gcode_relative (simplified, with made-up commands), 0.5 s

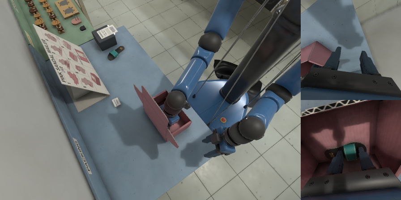R 639 30 830, 21 0 -98, 0 100 0, 43. L 564 240 902, 43 -12 -90, 57 80 16, 53. Base. Camera 821 230 1657, -21 -38 -90, -84 54 -3

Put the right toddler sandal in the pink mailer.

T1 G91 G1 X-26.5 Y-37.1 Z88.4 A0.1 B-3.6 C-4.3 S43.3
